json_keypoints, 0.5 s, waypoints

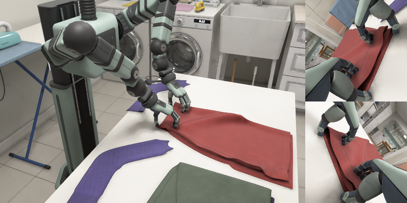R 459 -108 14, 6 4 -100, 89 45 7, 55, tips 13 6 105, 17 73 105, 3 74 105, -11 72 102. L 454 19 15, 9 -2 -100, -95 30 -9, 54, tips 12 -6 104, 18 -72 106, 3 -73 105, -11 -72 102. Base. Camera 824 -922 640, -40 77 -51, 89 46 -1
{"right": {"points": [452.1, -112.6, 134.1, 425.9, -125.0, 11.8, 492.5, -91.8, 16.9], "thumb": [12.7, 6.3, 104.8], "index": [17.4, 73.2, 105.5], "middle": [3.3, 73.8, 105.3], "ring": [-10.7, 71.9, 102.4]}, "left": {"points": [444.1, 21.5, 134.3, 419.1, 30.1, 11.5, 489.8, 7.9, 18.0], "thumb": [12.4, -5.5, 104.4], "index": [17.5, -71.9, 105.5], "middle": [3.1, -73.4, 105.0], "ring": [-10.5, -72.0, 101.7]}, "base": [0.0, 0.0, 0.000]}

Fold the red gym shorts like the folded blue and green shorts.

{"right": {"points": [455.5, -110.2, 130.0, 452.7, -111.8, 9.4, 474.4, -100.7, 11.2], "thumb": [14.5, 35.0, 100.1], "index": [17.8, 53.7, 102.9], "middle": [3.3, 56.9, 103.6], "ring": [-10.7, 59.1, 102.5]}, "left": {"points": [448.5, 20.4, 130.4, 447.4, 22.0, 9.7, 473.3, 13.9, 12.4], "thumb": [13.5, -32.6, 101.1], "index": [17.8, -53.4, 103.2], "middle": [3.2, -56.2, 103.3], "ring": [-10.5, -57.3, 101.8]}, "base": [0.2, 0.0, 0.000]}
